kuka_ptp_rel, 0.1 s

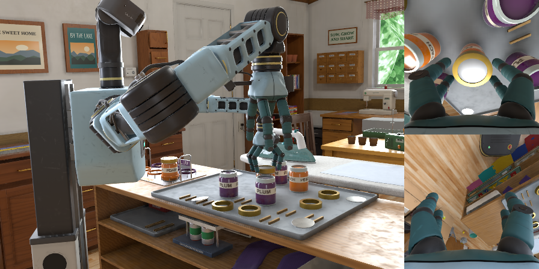R joints 129 76 -97 114 -68 114 132, 368 -331 315, 0 0 -100, 0 100 0, 112, tips 19 -66 131, 19 66 131, -19 66 131, -19 -66 131. L joints 89 47 -93 75 90 -87 38, 564 298 107, 0 0 -100, -98 -17 0, 70, tips 18 43 130, 19 -43 131, -19 -43 131, -19 43 131. Torso joints 700. Base. Camera 112 -1116 445, 15 98 -14, 99 -16 -4

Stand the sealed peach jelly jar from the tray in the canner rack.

L: PTP_REL {A1 0.08, A2 0.13, A3 0.03, A4 0.14, A5 0.02, A6 -0.09, A7 0.01}
L: GRIP(68.0)
L: SET_thumb({thumb_x -0.5, thumb_y -3.7, thumb_z 0.0})
L: SET_index({index_x 0.0, index_y 2.8, index_z 0.0})
L: SET_middle({middle_x 0.0, middle_y 3.2, middle_z 0.0})
L: SET_ring({ring_x 0.0, ring_y -3.5, ring_z 0.0})
